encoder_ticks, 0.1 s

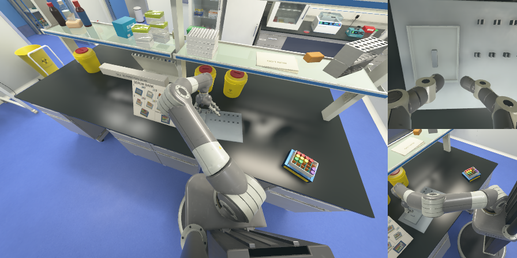R joints -40 66 -58 84 36 74 55, 686 51 123, -2 -5 -100, -23 -97 5, 24, tips 0 -25 176, 30 117 163, 0 23 178, -30 125 157. Torso joints 828. Base. Camera 11 154 892, 55 -2 -83, -4 -100 0
1588,2804,1393,2999,2454,2894,2676,24,0,-25,176,30,117,163,0,23,178,-30,125,157,828,0,0,2048

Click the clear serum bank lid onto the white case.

1590,2834,1401,2945,2463,2903,2699,24,0,-25,176,30,121,160,0,23,178,-30,125,157,828,0,0,2048
